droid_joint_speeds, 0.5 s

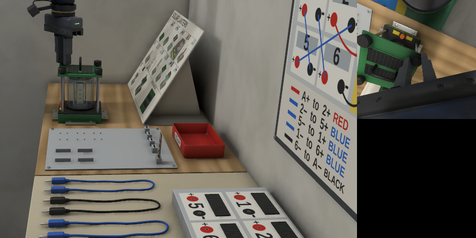R joints -12 22 110 0 48 152, 395 72 953, 1 0 -100, -64 77 0, 21. Torso joints 520. Base. Camera 425 -1414 1283, 19 93 -31, 98 -18 7

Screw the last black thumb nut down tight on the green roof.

[0.00, 0.00, 0.00, 0.00, 0.00, 0.02, 0.72, 0.000, 0.000, 0.000, 0.000]
